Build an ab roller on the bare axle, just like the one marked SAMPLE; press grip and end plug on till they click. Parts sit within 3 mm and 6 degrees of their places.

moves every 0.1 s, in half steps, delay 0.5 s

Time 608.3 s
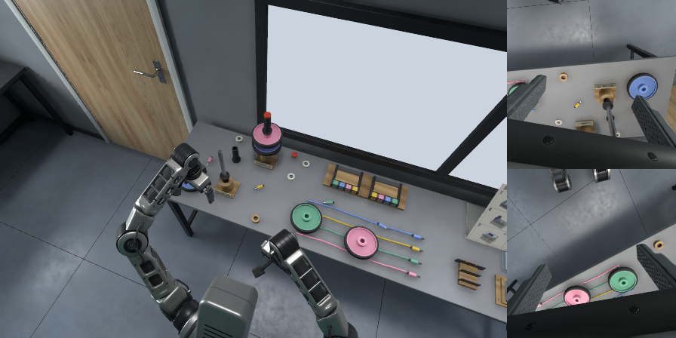C558 R514747315500600500423500564110e550726262 L446737377500600500423500564110e405716328

hold
R506500493497510503500e503494490
R517502483492524507500e509486473
R532504471488542513500e518480455
R544504463484556521500e527480441
R551502458484568525500e543494437
R552500457487574528500e557508434
R551500460490576531500e562518426
R550498462495576532500e559522416
R551498466498576530500e553524406
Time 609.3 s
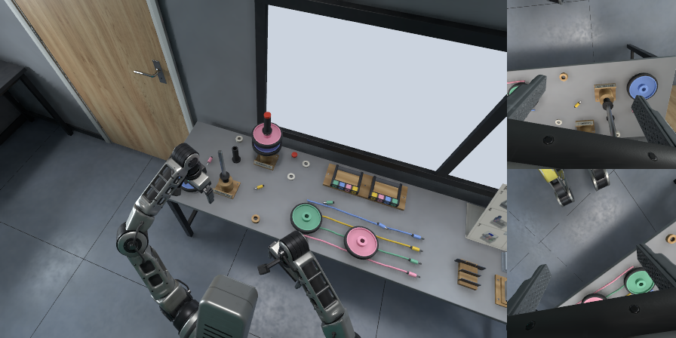C558 R520748309489599493444500583110e553722253 L446737377500600500423500564110e405716328

R553496470502578529500
R554494472508578527500
R556492473511578524500
R557492475512578521500
R557492477516578520500
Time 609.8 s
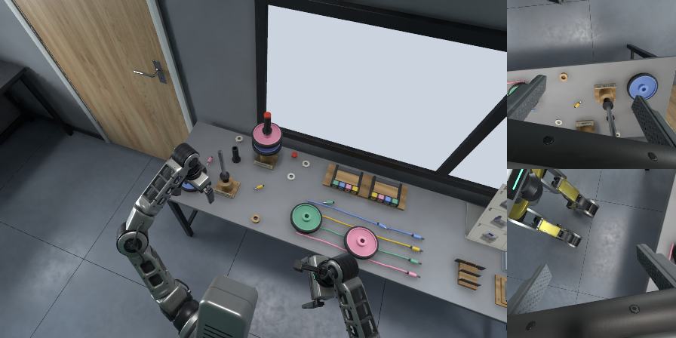C558 R534748299460591505511500599110e568727231 L446737377500600500423500564110e405716328

R559490476519578516500
R561488475519578512500e508562423
R563486475521578509500e510566441
R564486476522578507500e506558453
R556488477518568504500e502542465
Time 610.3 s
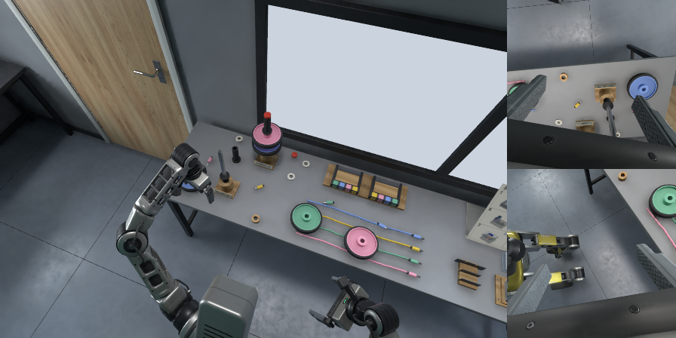C558 R548746292459579546574500567110e575737203 L446737377500600500423500564110e405716328

R542492482513552501500e501528480
R526496490508532499500e501516491
R511498496
R502498499500502500500
hold
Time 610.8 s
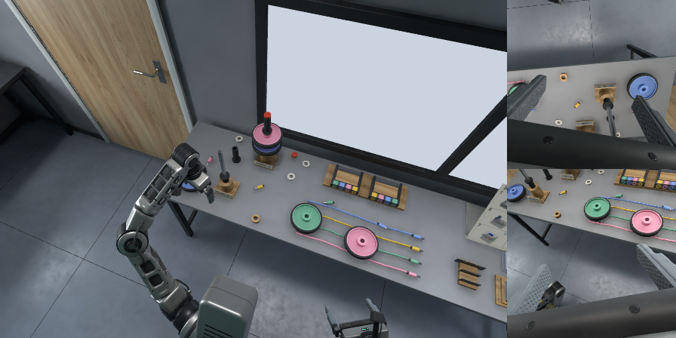C558 R564743285497564577600500504110e576752187 L446737377500600500423500564110e405716328

hold
hold
L503500501502502499500
L505498502505504496500
L508498505509506495500
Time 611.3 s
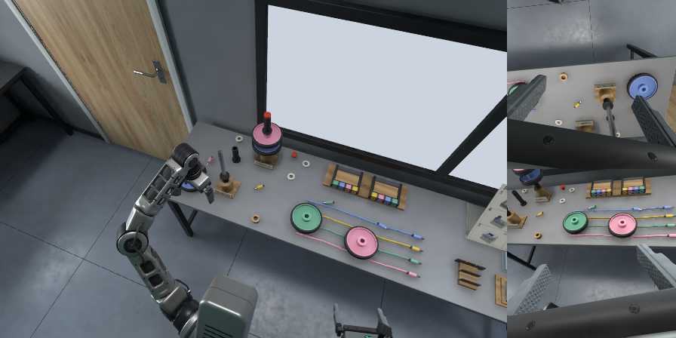C558 R568742284508561578599500489110e576754186 L446737377500600500423500564110e405716328

L511496507511508494500e494496489
L514494510514510493500e493494486
L518492508517514489500e489494483
L523490511521516488500e485496482
L526488512523518487500e484496480
L528484513527520486500e482498479
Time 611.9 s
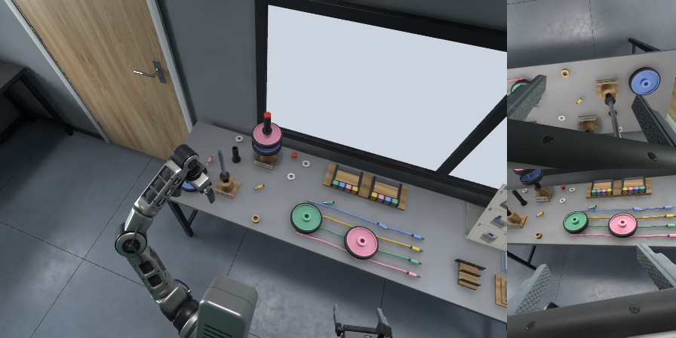C558 R568742284508562578599500490110e576754187 L448737378504600505426499567110e404716327

L529480515531522486500e481498477
L530474519536524487500e478500476
L529470528541524489500e479500478
L525464538548524491500e479502478
L520456542553524493500e479504478
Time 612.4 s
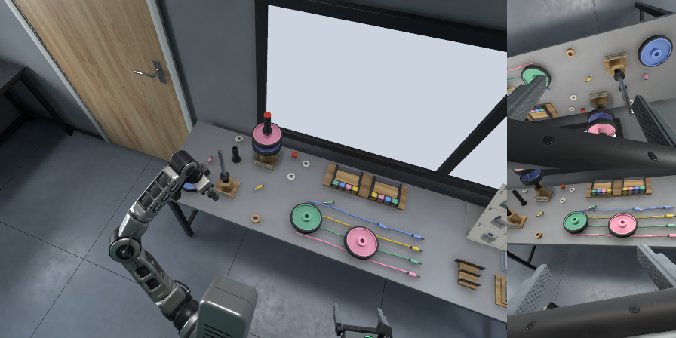C558 R568742284508561578599500490110e576754186 L453734380515597521435494576110e402715324

L520448542556526496500e478504480
R499500498 L522440537559528497500e478504480
L522432530564528500500e477506479
L522422520569528502500e477508479
L523418511573528507500e477508479
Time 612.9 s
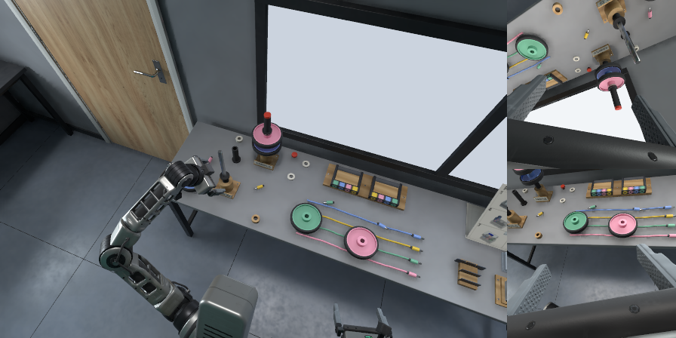C558 R568742284508562578599500490110e576754186 L461725389534578553453466581110e395715317

L524422506576528515500e479508482
L525434504582526525500e481508488
L530450500588526536500e484508491
L539466485591528545500e485508493
L551482464591532551500e487508494
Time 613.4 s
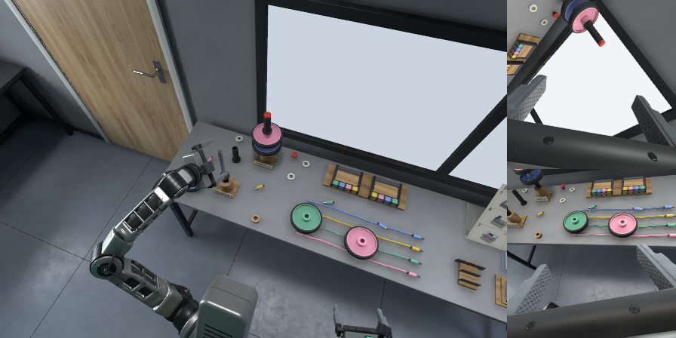C558 R568742283508562578599500490110e576754186 L467708395549543576470426561110e391716313

L554490444585534545500e485510495
L546490434571532531500e485510495
L535488432552530519500
L528492430540530515500
L523498430533528515500e484512497
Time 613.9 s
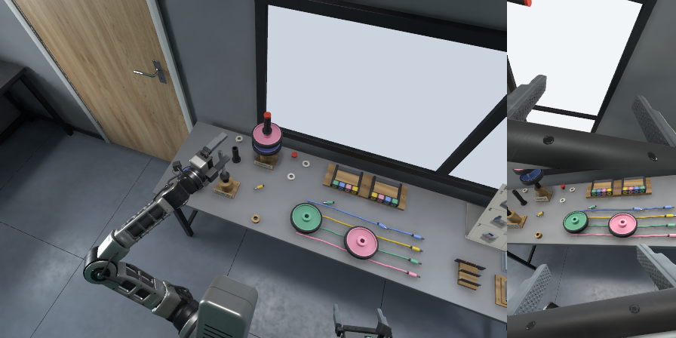C558 R568742283508562578599500490110e576754186 L477694393567495574511402483110e386718309

L521510430528528519500e486512497
L522524432525528523500e487510499
L518536438524526525500e487510499
L511546443522524530500e487512499
L507556449519520534500e487512499
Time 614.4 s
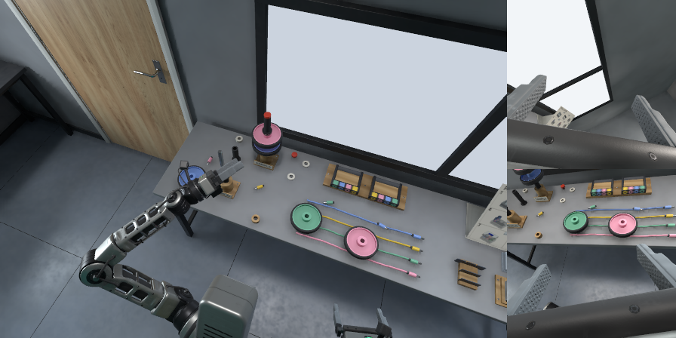C558 R568742283508562578599500490110e576754186 L486692374587480546517426435110e381721308

L501562457517516534500e489512498
L496568467516512537500e489510498
L491570476514510538500e491510499
L486570484514506538500e491510499
L480568492511502536500e491510499
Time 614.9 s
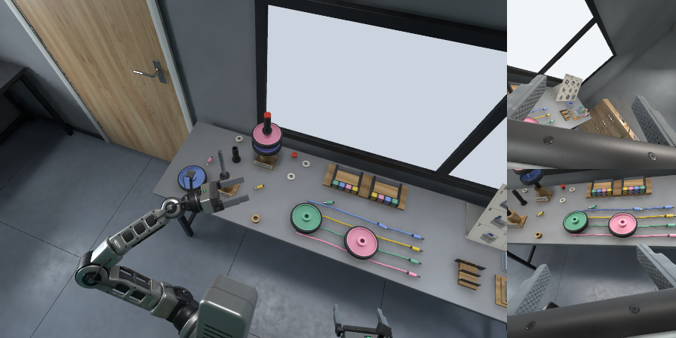C558 R568742283508562578599500490110e576754186 L489701359597493523516444419110e379724308

L477564500511498534500e491508499
L473560508511494534500e493506498
L470554511510492533500e493508498
L469548514509490531500e494508500
L468542518510490526500e494506500
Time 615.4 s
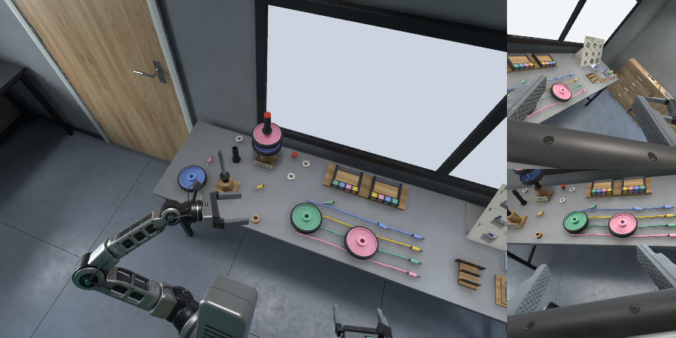C558 R568742283508562578599500490110e576754186 L486721352595526516525464410110e375728307

L469536520509490524500e496504500
L469532520508488521500e496506500
L471526519507488519500e496506500
L473520519508488516500e497504499
L478514517507490512500e497502499
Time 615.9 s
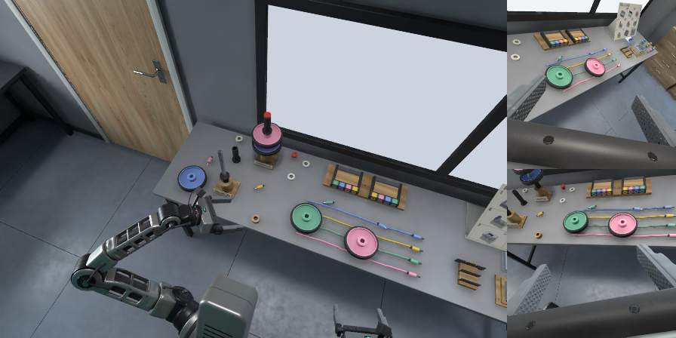C558 R568742283508562578599500490110e576754186 L479734355584548525538480410110e373729307

L481512513506492511500e497502499
L485508512503494509500e497502499
L488506509502494506500e500502500
L493504505501496504500e499500498
L496502501e499500498
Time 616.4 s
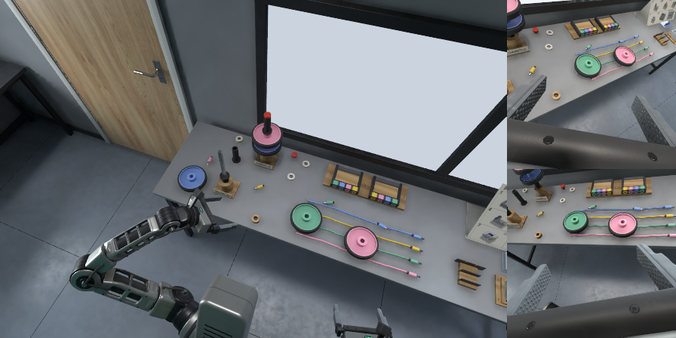C558 R568742283508562578599500490110e576754186 L471741360571559538550495413110e372731307

hold
hold
hold
Le495510517
Le490528542
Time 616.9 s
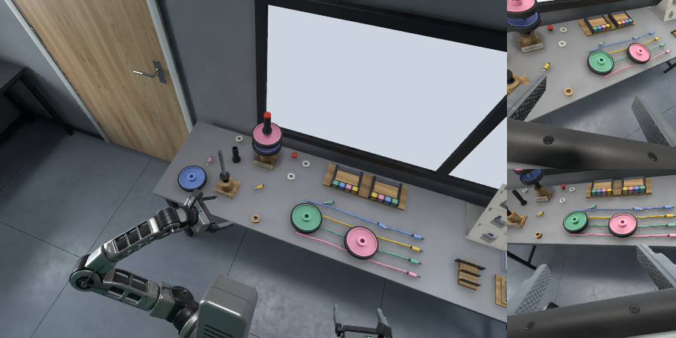C558 R568742283508562578599500490110e576754186 L468743362567562542553500415110e371732307

Le490540559
Le495544562
Le501542561
Le504540558
Le507538555
Le511536552
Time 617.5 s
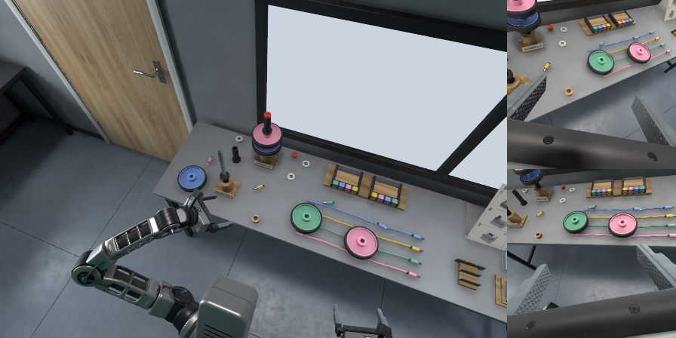C558 R568742283508561578599500490110e576754186 L468743362567562542553500415110e370734311

Le512532545
Le515528539
Le514524533
Le512520527
Le514518527
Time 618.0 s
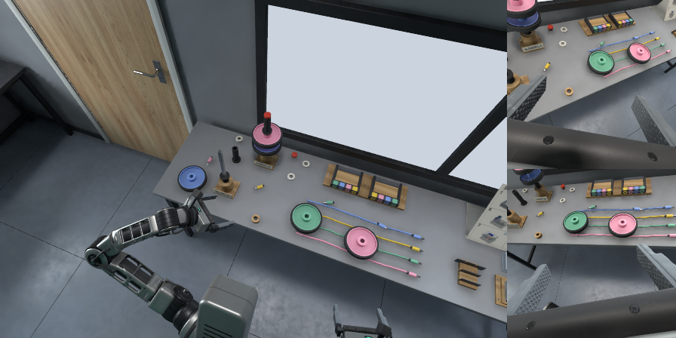C558 R568742283508561578599500490110e576754186 L468743362567562542553500415110e371747330

Le513518525
Le512516521
Le511512517
Le511512517
L500500500e513512517
